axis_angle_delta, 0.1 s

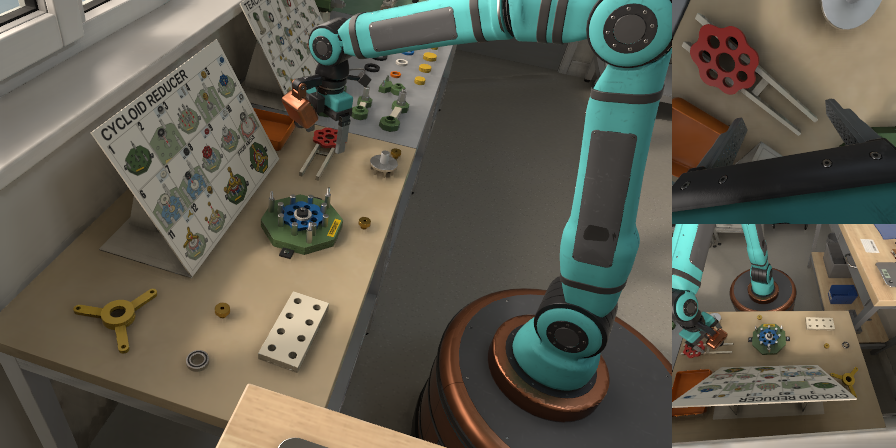R 670 -216 806, 0 1 -100, -80 61 1, 100. Camera 461 851 1465, 11 -76 -64, -97 -23 10

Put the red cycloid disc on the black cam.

position: 0.4 -6.5 -2.1; rotation: -0.53 -0.03 -0.85 1.2
